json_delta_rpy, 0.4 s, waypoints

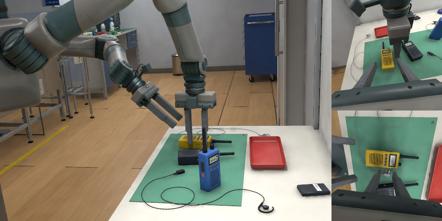R 533 -437 864, -3 -2 -100, 61 -80 0, 40. L 513 -340 918, 48 -55 -68, -75 -66 0, 72. Camera -199 -1467 1336, 49 83 -27, 84 -53 -8

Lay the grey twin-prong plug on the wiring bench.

{"right": {"position": {"x": 2.4, "y": -1.2, "z": -29.1}, "rotation": {"roll": -0.1, "pitch": -0.1, "yaw": -0.7}}, "left": {"position": {"x": 0.1, "y": -0.1, "z": -0.1}, "rotation": {"roll": 0.1, "pitch": 0.0, "yaw": -0.1}}}
